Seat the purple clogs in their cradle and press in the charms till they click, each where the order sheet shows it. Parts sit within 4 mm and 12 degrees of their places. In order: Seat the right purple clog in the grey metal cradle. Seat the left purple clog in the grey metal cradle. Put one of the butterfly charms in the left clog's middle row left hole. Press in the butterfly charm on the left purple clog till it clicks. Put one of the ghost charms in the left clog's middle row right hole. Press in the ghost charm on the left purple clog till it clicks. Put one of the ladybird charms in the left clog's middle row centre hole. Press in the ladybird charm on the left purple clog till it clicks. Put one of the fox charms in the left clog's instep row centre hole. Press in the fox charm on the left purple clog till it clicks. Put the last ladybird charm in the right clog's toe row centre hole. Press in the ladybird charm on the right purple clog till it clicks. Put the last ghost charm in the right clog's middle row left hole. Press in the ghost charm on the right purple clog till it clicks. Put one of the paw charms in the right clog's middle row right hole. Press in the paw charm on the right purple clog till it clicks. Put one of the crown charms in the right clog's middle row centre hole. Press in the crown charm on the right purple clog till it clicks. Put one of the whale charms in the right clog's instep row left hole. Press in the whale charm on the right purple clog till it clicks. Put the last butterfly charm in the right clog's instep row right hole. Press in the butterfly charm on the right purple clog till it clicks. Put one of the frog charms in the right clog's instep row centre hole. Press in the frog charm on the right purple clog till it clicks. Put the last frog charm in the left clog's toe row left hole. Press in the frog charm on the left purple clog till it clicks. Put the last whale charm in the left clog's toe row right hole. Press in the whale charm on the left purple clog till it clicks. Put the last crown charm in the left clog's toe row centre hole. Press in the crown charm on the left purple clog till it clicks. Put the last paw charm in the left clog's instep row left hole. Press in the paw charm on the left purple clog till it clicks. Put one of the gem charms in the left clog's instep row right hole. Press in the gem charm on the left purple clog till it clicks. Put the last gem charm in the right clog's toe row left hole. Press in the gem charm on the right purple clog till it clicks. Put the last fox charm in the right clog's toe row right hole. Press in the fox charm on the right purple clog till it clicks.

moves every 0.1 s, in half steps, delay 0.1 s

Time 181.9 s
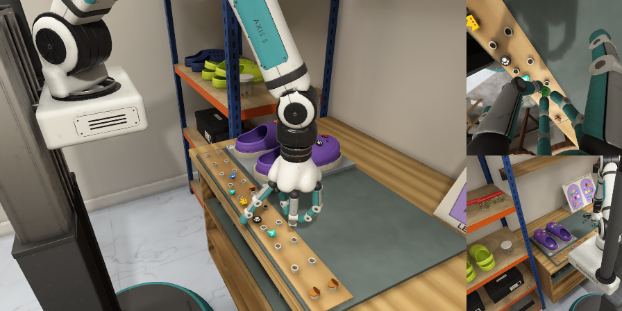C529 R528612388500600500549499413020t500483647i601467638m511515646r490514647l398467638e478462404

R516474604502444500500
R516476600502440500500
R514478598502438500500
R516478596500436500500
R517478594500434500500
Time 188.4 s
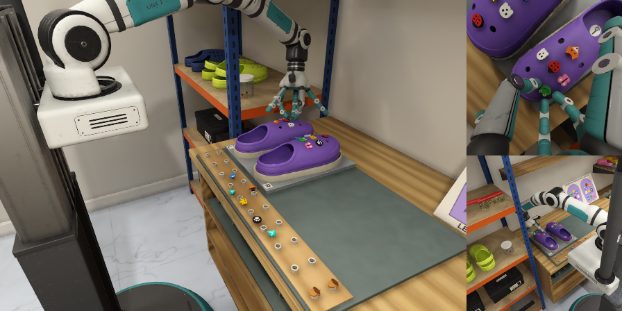C529 R548606512492593465465531589029t500477647i613464629m514518646r487519647l388464630e483500477

R490494521l499500499
R488502519
R491506513
R494510503
R496510496l498499498
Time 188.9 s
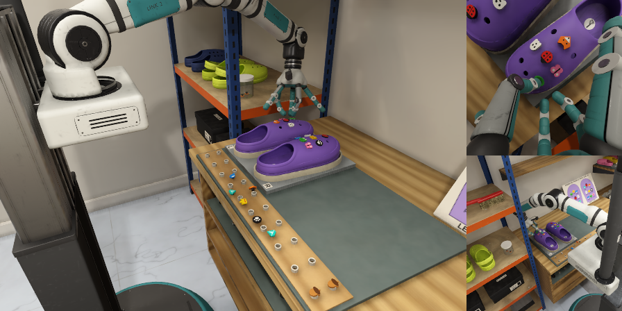C529 R547607517492593464465531589029t500477647i613464629m514518646r487519647l389464631e482502479

R497512492500500500500
R495516489
R495520487l499500499
R493524487t500498501
R493526489t500497502
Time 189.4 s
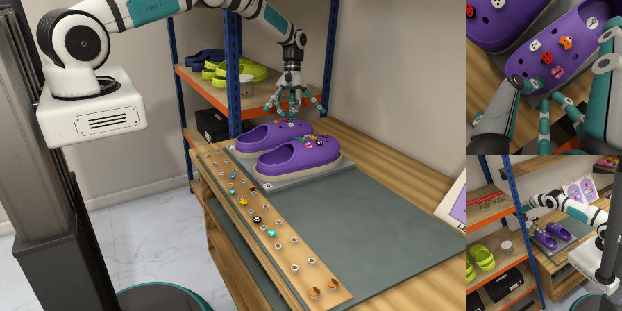C529 R547608516493593464465532588028t500480645i613464629m514518646r487519647l387464629e482503479

Rt500496502
Rt500495503
Rl498499498
R493518491t500496503m499499500r501498500l499499499
R493504491t500500502m498498500
R493486491504502502500t500499501i498500501m498498499r501497499l501500500
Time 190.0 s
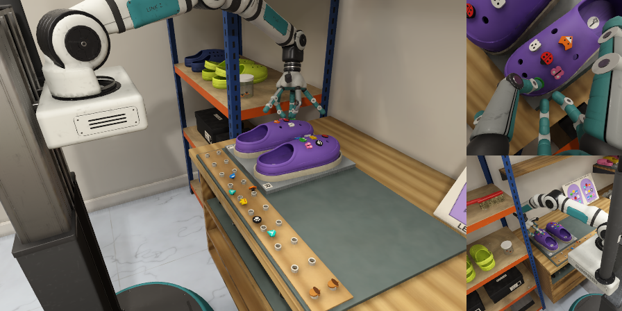C529 R547608516493593463465532588028t500479645i613464629m514518646r487519647l388464630e482504480

R489452485502514496500t500501500i496501504m498497499r502497499l503501503
R484424476503528488500i494502505m498497499r502497499l504502504
R472436455508536485500i494502505r502498499l506502505
R462466434510540485500t500498501i503499497m501501501r500501501l498499498
R458488419514546483500t500498501m501501501r500501501
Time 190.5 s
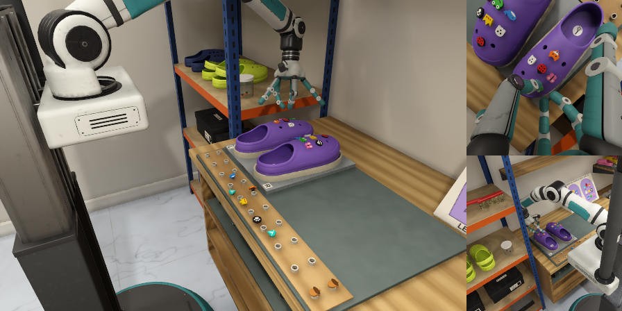C529 R543597511493594467483531593021t500480645i605466636m511514645r489515646l392465633e479487474

R455502413520552482500t500501500i507498494m499499500r501499500l498499498
R453510409524558484500t500501501i505498495m501501501r499501501l497499498
R451514409525562486500t500502499i502499498m499499499r501498499l500500499
R449516412523564488500t500500501i504499496m501502501r499501501l498500498
R446514416521564490500r499501500l499500499
